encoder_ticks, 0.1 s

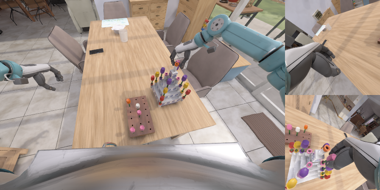R joints 82 45 -76 76 104 -65 -39, 555 -220 307, -4 1 -100, 43 90 -1, 22, tips 16 27 125, 21 65 126, 4 64 126. L joints 52 93 -52 123 70 -52 32, 419 401 319, 0 0 -100, -99 10 0, 41, tips 15 -19 124, 21 -75 126, 4 -75 125. Torso joints 389. Base. Head -2 57. Camera 112 -2 672, 54 -2 -84, -4 -100 0
2986,2559,1184,2908,3237,1304,1605,22,16,27,125,21,65,126,4,64,126,2638,3104,1453,3445,2849,1452,2411,41,15,-19,124,21,-75,126,4,-75,125,389,0,0,2048,2025,2699

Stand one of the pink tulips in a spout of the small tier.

2998,2559,1189,2910,3238,1291,1613,23,16,27,125,20,65,125,4,65,125,2638,3104,1453,3445,2849,1453,2411,42,15,-19,124,21,-76,126,4,-76,125,389,0,0,2048,2025,2699
